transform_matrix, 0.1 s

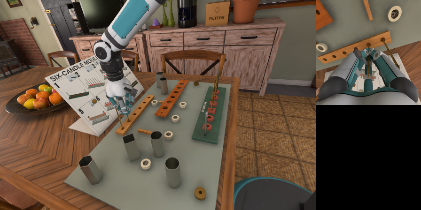R 722 190 86, 0 0 -100, 90 43 0, 0, tips 0 -7 148, 7 -3 149, 5 7 150, -5 7 150, -8 -2 151. Base. Camera 275 525 455, 52 -64 -56, -82 -56 -12
matrix: -0.431 0.902 -0.002 0.722 0.902 0.431 -0.003 0.190 -0.002 -0.004 -1.000 0.086; gripper: 0.000; thumb: 0.000 -0.007 0.148; index: 0.007 -0.003 0.149; middle: 0.005 0.007 0.150; ring: -0.005 0.007 0.150; little: -0.008 -0.002 0.151
base: 0.000 0.000 0.000

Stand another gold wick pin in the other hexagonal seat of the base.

matrix: -0.431 0.902 -0.002 0.722 0.902 0.431 -0.003 0.190 -0.002 -0.003 -1.000 0.087; thumb: 0.000 -0.001 0.145; index: 0.000 0.000 0.145; middle: 0.001 0.002 0.144; ring: 0.000 -0.001 0.145; little: 0.003 0.001 0.145
